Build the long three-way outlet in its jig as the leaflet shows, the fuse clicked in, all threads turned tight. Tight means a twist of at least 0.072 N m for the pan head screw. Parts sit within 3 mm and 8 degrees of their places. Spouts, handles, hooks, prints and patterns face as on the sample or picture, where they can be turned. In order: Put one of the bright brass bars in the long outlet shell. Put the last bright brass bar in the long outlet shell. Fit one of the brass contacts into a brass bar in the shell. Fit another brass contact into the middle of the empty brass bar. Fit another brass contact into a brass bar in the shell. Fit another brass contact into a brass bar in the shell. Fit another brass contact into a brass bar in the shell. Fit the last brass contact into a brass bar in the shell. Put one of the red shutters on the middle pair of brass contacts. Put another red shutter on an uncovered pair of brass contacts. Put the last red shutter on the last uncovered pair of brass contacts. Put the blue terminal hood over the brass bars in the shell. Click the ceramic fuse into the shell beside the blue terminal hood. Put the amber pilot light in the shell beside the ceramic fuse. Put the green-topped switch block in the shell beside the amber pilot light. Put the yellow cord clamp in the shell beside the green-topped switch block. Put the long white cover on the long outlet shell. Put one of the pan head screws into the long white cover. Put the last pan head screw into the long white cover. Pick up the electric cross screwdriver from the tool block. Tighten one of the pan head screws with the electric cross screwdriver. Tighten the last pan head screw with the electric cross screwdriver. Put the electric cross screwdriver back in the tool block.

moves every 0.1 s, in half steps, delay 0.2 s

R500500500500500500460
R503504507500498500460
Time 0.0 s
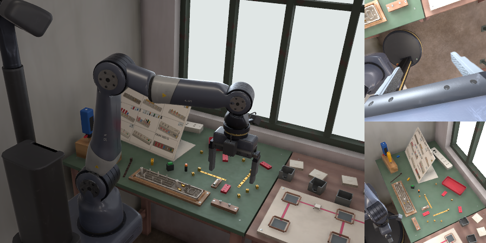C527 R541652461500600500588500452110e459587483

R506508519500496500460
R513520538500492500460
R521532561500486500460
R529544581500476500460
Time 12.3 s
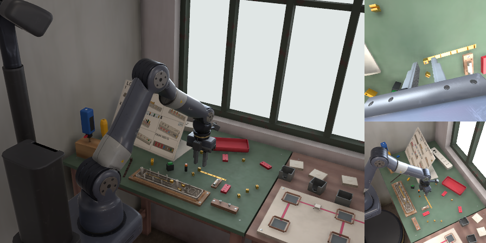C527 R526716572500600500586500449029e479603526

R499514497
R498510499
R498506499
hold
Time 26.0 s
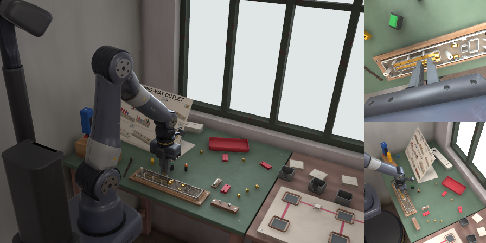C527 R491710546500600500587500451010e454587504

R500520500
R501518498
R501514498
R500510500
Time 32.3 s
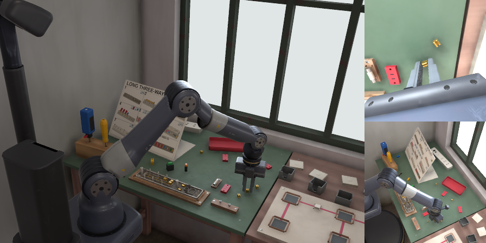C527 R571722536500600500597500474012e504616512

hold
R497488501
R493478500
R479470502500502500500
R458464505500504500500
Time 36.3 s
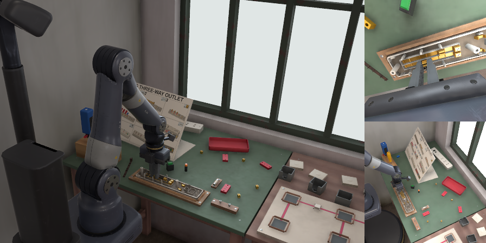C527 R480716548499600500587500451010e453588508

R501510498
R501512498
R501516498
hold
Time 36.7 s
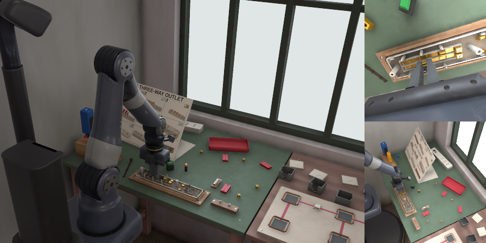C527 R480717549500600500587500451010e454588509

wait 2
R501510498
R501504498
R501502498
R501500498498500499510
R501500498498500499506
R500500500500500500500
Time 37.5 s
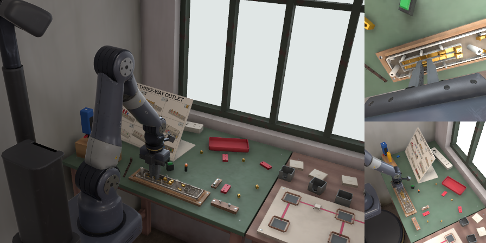C527 R480717549500600500587500451010e454588509

hold
hold
hold
R499488497
R501474498
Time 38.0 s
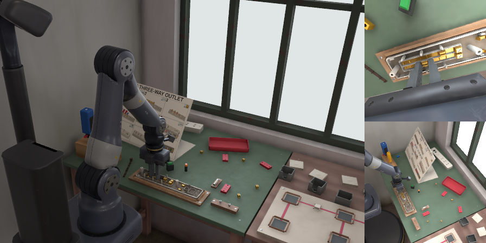C527 R480717549500600500587500451016e454588509

R508460498500502500500
R520452499500504500512
R554460496500510500500
R589476494500518500500
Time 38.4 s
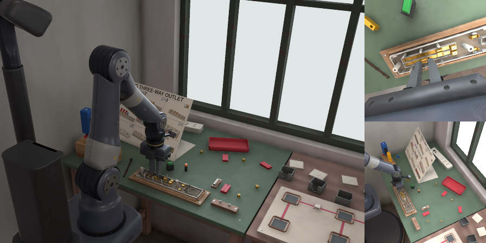C527 R482711548500600500587500450017e451587505

R611492494500524500500
R621502494500528500500
R622506492500532500500
R622508492498534499500
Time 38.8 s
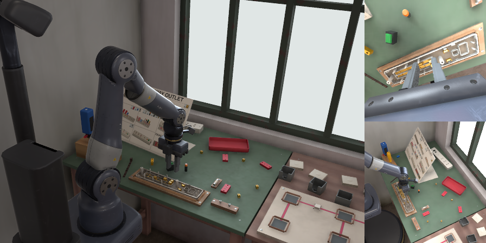C527 R498706548500600500580500441028e456587504

R622508492498536499500
R622510492498536499500
R624510493501536498500
R621508494501536498500
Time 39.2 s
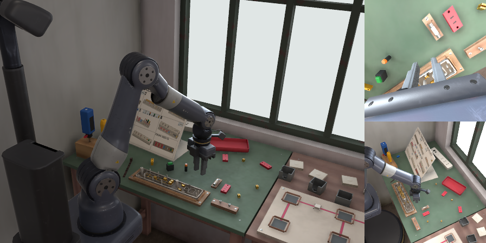C527 R528708546499600500560500420028e472593510

R619508493499536497500
R622510492498534499500
R624512493500530500500
R617514493501526498500
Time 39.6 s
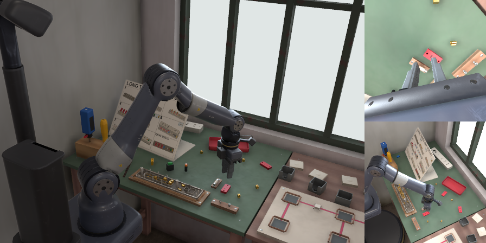C527 R554710545499600500537500407028e488603513

R597518494499520497500
R574522495499514497500
R541520497501508498500
R516514499
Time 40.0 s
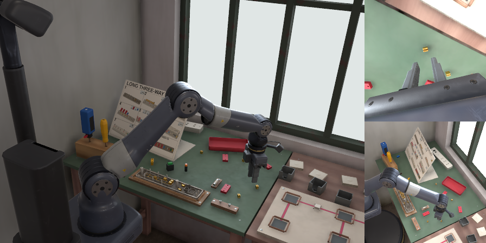C527 R578714544499600500520500402028e505618515

R502506501
hold
hold
R498498499
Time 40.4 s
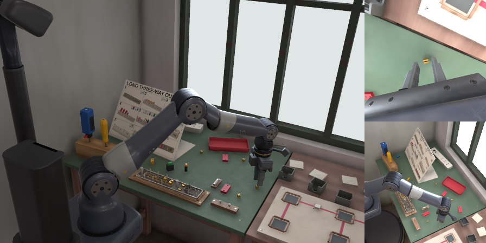C527 R582717544499600500517500402028e509623515

hold
hold
hold
R496496499
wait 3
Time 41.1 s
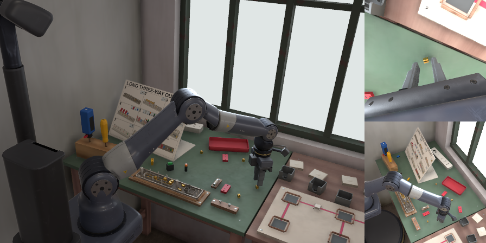C527 R581717543500600500518500402028e509623515

R498504499500502500500
R498510496500504500493
R498514496500504500500
R499514497
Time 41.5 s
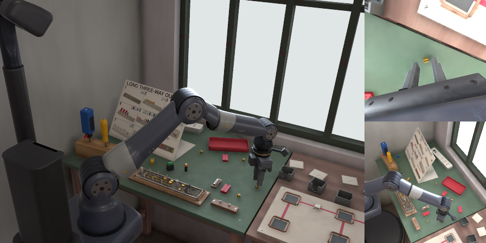C527 R581717543499600500517500401028e509623515

R498514499500502500500
R498512499
R498508499
hold
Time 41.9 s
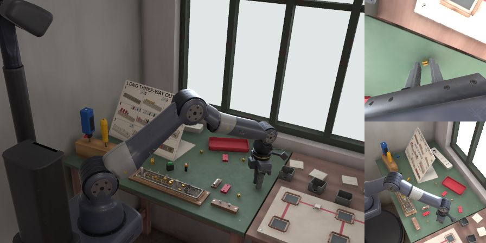C527 R581721543499600500515500401021e510624515

hold
R498498499500500500478
hold
hold
hold
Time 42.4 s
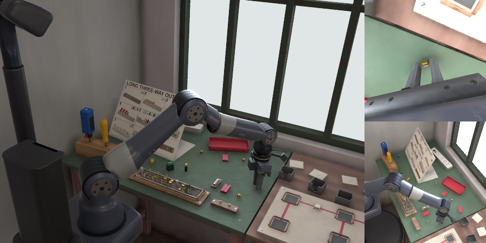C527 R581721543499600500515500401021e510625515

hold
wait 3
R498490499
R496480499
R483472500500496500500
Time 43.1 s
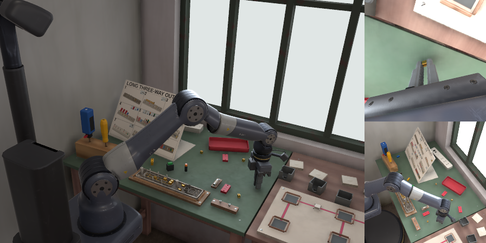C527 R581722543499600500515500401010e510625515

R463466504500492500500
R432466507500488500500
R404470509500482500500
R388478510500476500500
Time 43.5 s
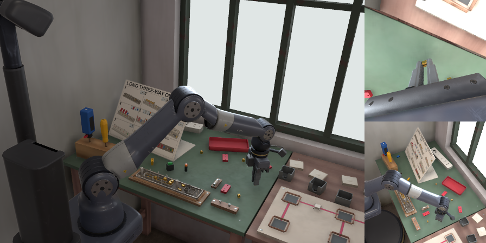C527 R578716543499600500518500402010e507620515

R383484511500474500500
R383488511499472502500
R384488510499470502500
R387490509500470500500
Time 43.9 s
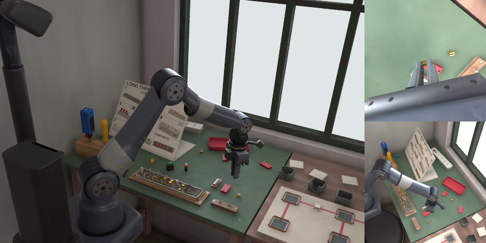C527 R559712545500600500531500405010e492605514

R384490510502468501500
R383490511501466503500
R386490511499468502500
R386490511499470502500
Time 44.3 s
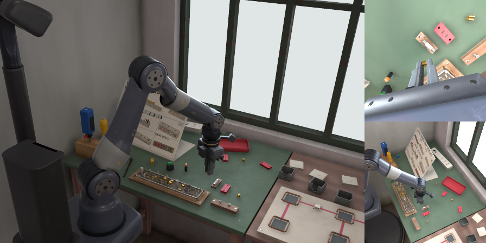C527 R530709548500600500554500416010e476595512

R386490511502468501500
R386490511502470501500
R387490512499472502500
R386494511499476502500
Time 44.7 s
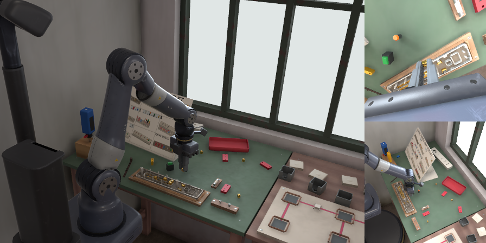C527 R505707550500600500573500432010e461589508

R390498511501478503500
R413506510502484501500
R439512507502490501500
R466514503
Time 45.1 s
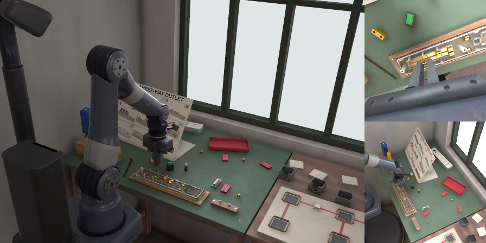C527 R480706552500600499585499447010e449586503

R486510503501498503500
hold
R500502500500500500500
hold
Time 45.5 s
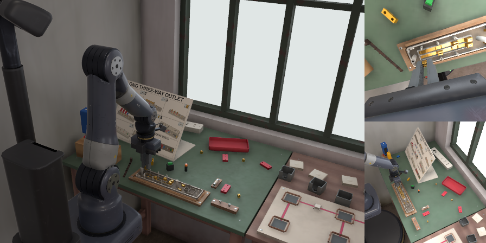C527 R471708553500600500587500451010e447586503

hold
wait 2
R503500499
hold
hold
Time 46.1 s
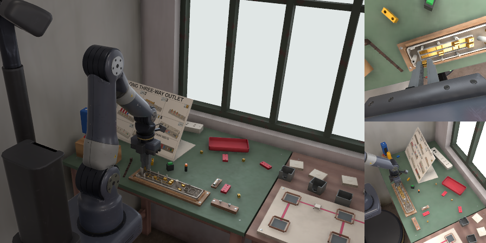C527 R471709553500600500587500451010e447586503

hold
R500510500
R500520500
R501522498
R501522498
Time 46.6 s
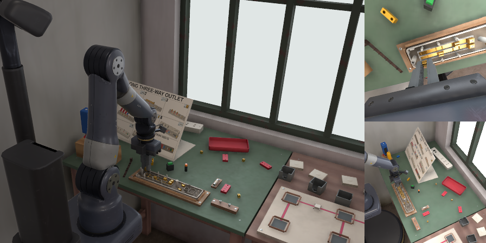C527 R471710554500600500587500451010e447586504

R500520500
R500518500
R501514498
R501510498
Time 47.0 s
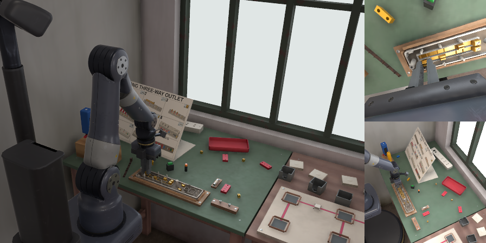C527 R471715554500600500587500451010e450587508

R500508500
R500510500
R501512498
R501516498
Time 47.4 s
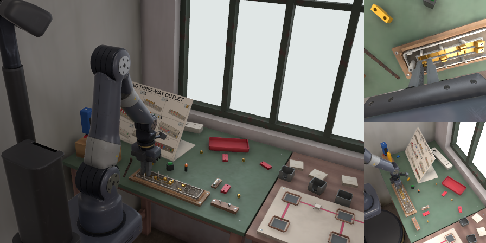C527 R471717554500600500587500451010e451588511

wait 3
R501510498
R501504498
R501502498
R501500498500500500510
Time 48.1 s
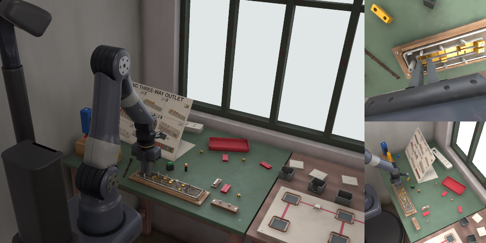C527 R472717554500600500587500451010e451588511

R501500498500500500506
hold
hold
hold
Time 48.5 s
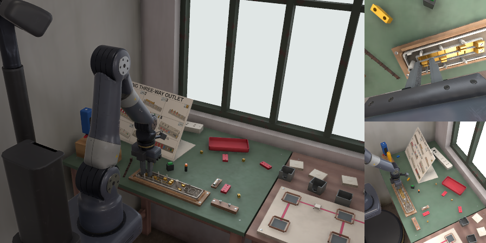C527 R472717553500600500587500451020e451588511

hold
R498488499
R500476500
R504460498500502500500
R513452495500504500512
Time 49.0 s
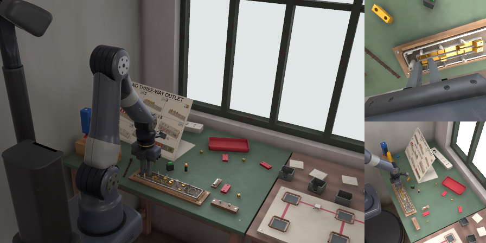C527 R471715553500600500587500451016e450588510

R541458487500510500500
R571472479500516500500
R594486473500522500500
R605498468498528499500
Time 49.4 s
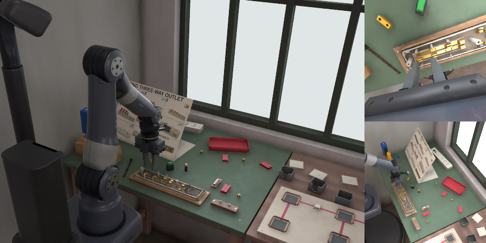C527 R478706552500600500584500446028e448586502

R610508467498532499500
R613510467500536500500
R610510467500538500500
R612510465498540499500
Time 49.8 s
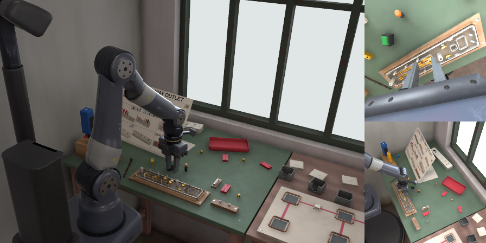C527 R498706546499600500573500432028e455587504

R610512467499538497500
R610512467499538497500
R612510468498538499500
R610510467498536499500
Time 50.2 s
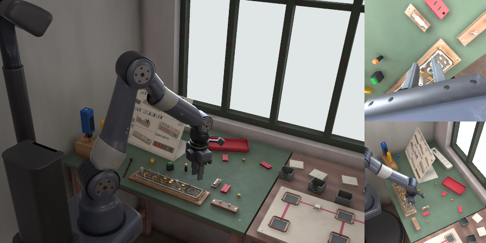C527 R525709538499600500548501412028e469591506

R609514466498532499500
R607518469501528498500
R588522476501522498500
R563524480498514499500
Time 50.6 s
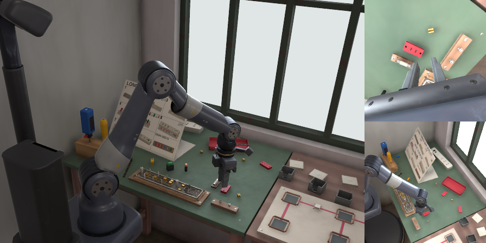C527 R549711531499600500524500403028e485599507

R534520490498508499500
R512512496
R503504499
hold
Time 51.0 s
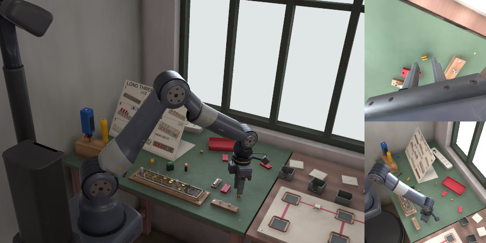C527 R560716528499600500514500401028e496606507

hold
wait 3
R496498499
hold
hold
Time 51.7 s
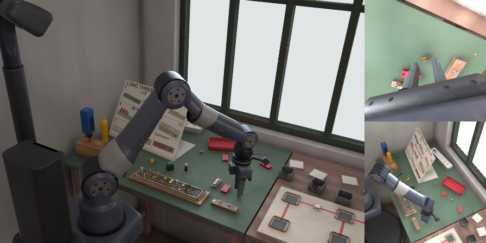C527 R561717528499600500514500401028e496607507

R500500500
hold
R500502500
R498506499501496498500
R498512499501494498493
R498514499500494500500
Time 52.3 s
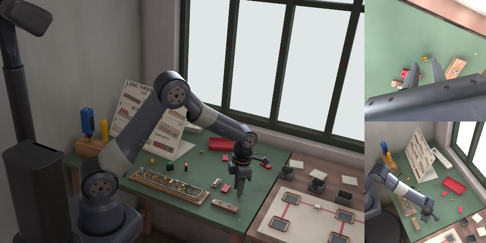C527 R560717528499600500514500401028e496607507

R498516499
R500512500
R500508500
R498504499
